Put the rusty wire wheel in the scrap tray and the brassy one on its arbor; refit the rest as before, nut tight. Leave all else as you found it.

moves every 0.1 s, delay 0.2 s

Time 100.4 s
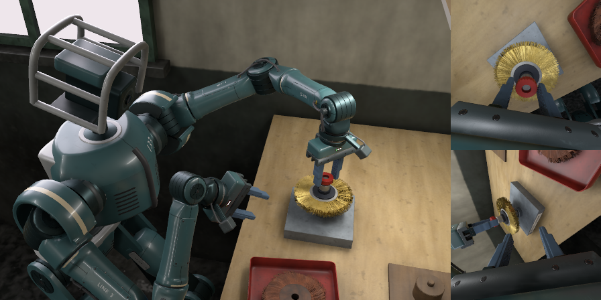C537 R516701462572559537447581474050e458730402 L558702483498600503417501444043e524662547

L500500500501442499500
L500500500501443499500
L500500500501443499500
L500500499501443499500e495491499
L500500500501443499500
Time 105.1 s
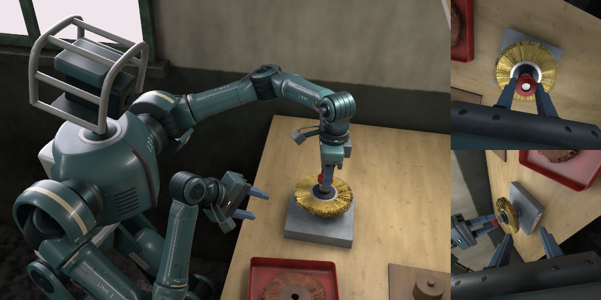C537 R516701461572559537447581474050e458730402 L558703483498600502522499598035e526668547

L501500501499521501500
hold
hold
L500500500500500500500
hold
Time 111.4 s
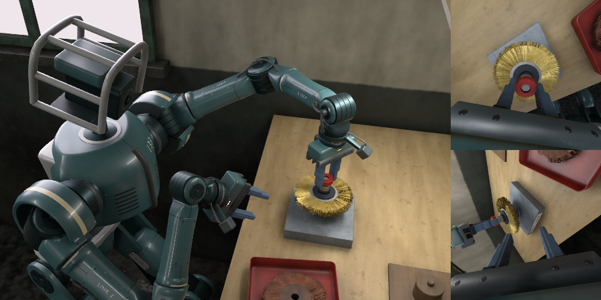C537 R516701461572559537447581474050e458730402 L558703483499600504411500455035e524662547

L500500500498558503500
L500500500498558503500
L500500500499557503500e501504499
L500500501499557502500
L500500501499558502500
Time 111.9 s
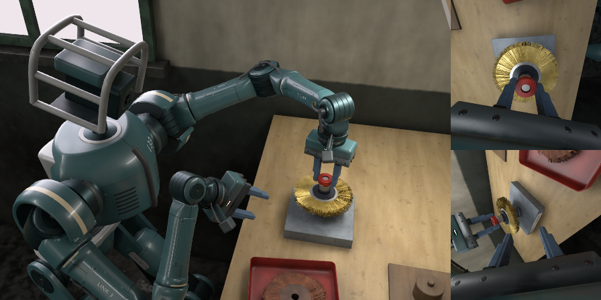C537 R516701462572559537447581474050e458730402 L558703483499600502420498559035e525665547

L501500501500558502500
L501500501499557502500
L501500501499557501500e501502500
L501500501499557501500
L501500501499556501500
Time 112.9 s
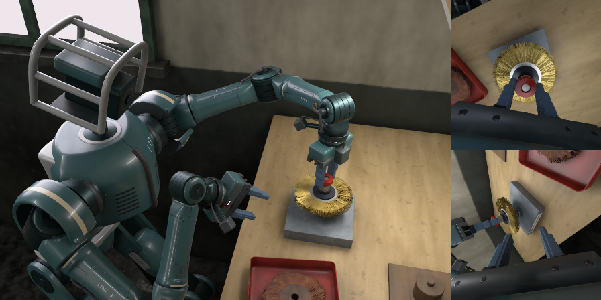C537 R516701461572559537447581474050e458730402 L558703483498600503574499567035e527669547

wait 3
L500500500500500500510
L500500500500500500508
hold
L500500500
L500500500500494500500
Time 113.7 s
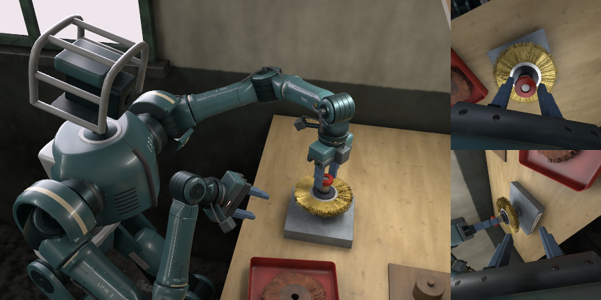C537 R516701462572559537447581474050e458730402 L558703483499600503574499567043e527669547

L500500500500473500500
L501499500500452499500
L501500500500444499500
L500500500500443499500
L500500500501443499500e498494501
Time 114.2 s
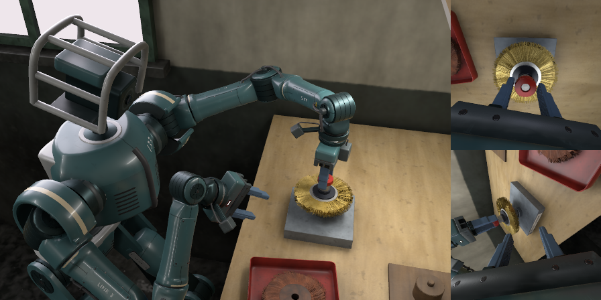C537 R516701462572559537447581474050e458730402 L558703483498600502533498594043e526669547

L500500500501443499500
L500500500501443498500
L500500500501443499500
L500500500501443499500
L500500500501442498500e497492500
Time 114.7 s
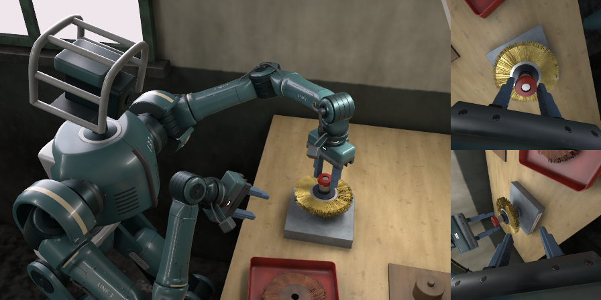C537 R516701462572559537447581474050e458730402 L558703483499600502431498573043e526667548

L500500500501443498500
L500500500500443499500
L500500500500443499500
L500500500501448499500
L500500499501469499500
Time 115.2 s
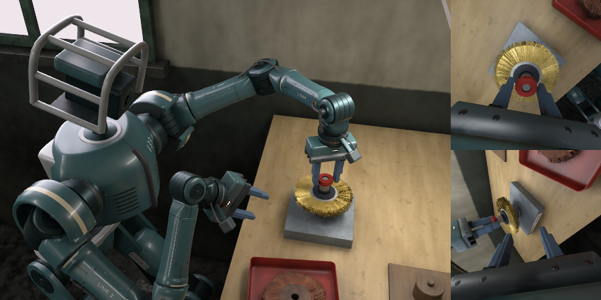C537 R516701461572559537447581474050e458730402 L558703484499600503404500472043e525664547

L500500500
hold
hold
L500500500500500500460
L500500500500500500460
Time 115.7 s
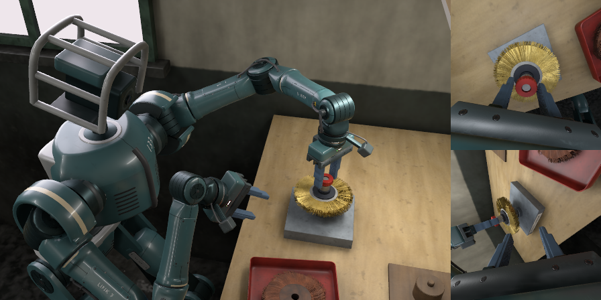C537 R516701462572559537447581474050e458730402 L558703484499600504421502438043e524663547

L500500500500500500460
L501500500500500500464
L501500500500505500500
L501500500500522501500e499499500
L501500500500539501500
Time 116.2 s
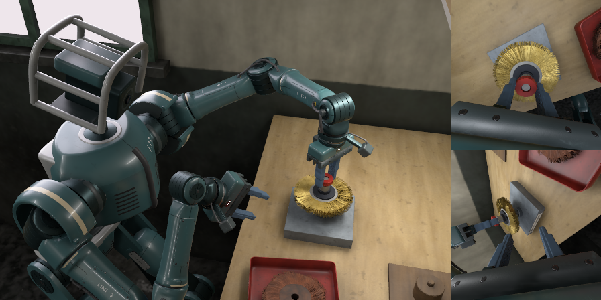C537 R516701462572559537447581474050e458730402 L558703483499600504421502439036e524663547

L501500500499546501500
L501500500499547502500
L501500501500547502500
L501500501500548502500
L501500501500548502500
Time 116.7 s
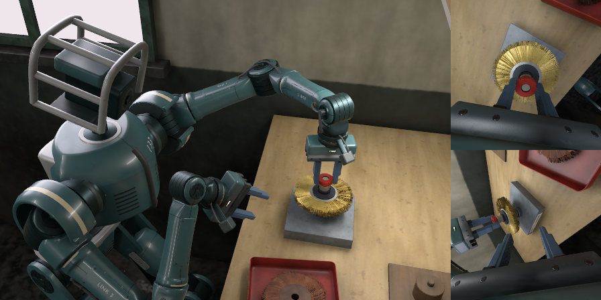C537 R516701462572559537447581474050e458730402 L558703483500600504400499509035e525664547

L501500501500545502500e501501498
L501500501501537502500
L501500501501529502500
L501500501501526502500
L501500501501526501500
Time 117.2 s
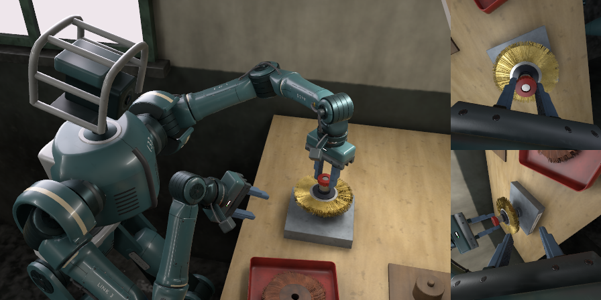C537 R516701462572559537447581474050e458730402 L558703483500600503437498578035e525666548

L501500501501526501500
L501500501501524501500
L501500501501518501500
L501500501502513501500
L501500501502510501500
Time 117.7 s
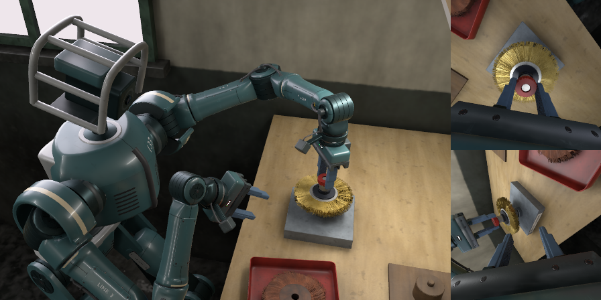C537 R516701462572559537447581474050e458730402 L558703483500600503477497597035e526667547

L500500500499497500500
hold
hold
hold
hold
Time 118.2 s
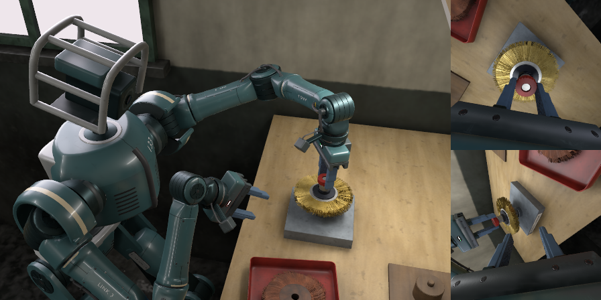C537 R516701462572559537447581474050e458730402 L558703483499600502479498598035e526668547

L499500500500512500500
L499500500500523500500
L500500500501529500500
L500500500501527501500
L499500500501517501500
hold
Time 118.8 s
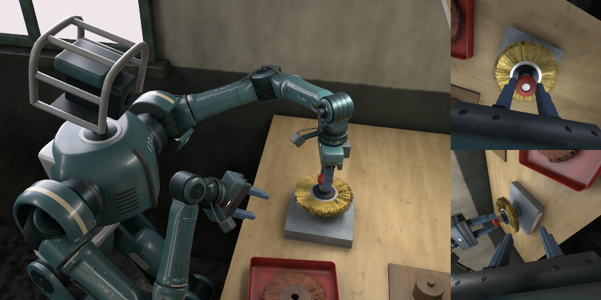C537 R516701462572559537447581474050e458730402 L558703483500600502511498599037e526669548

hold
L500500500500500500524
hold
hold
hold
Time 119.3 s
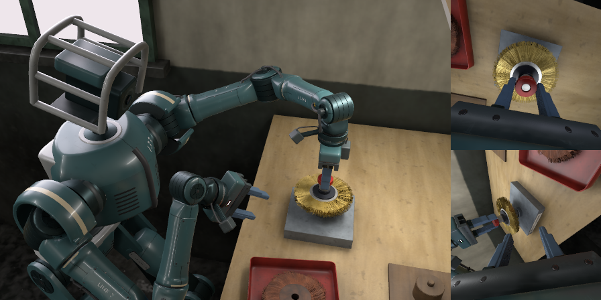C537 R516701462572559537447581474050e458730402 L558703483500600502522498598043e526669547

hold
hold
L500499500
L500493500e497490499
L500485500e494482498
L500475500500500499500e493481496
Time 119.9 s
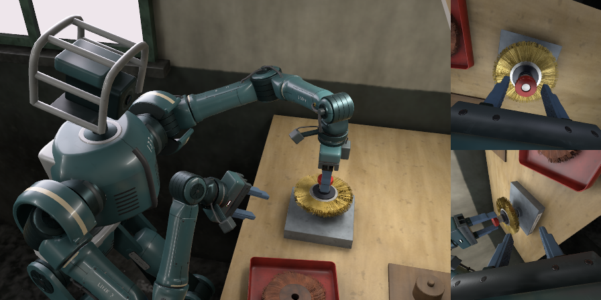C537 R516701462572559537447581474050e458730402 L558703483500600502521498598060e526669547

L499469502500500498500e491478497
L497466509499500495500e489479508
L495465518497500491500e486479522
L491470530497500488500e483483539
L487474539497500487500e481491549
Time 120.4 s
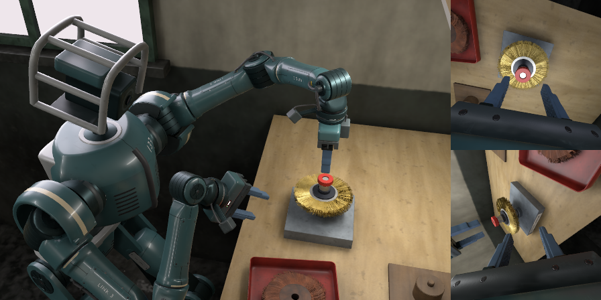C537 R516701461572559537447581474050e458731402 L557687486506600501521498598060e522658548

L486480543496500488500
L486486541497500489500
L490491531498500492500
L493494519499500495500
L497498508
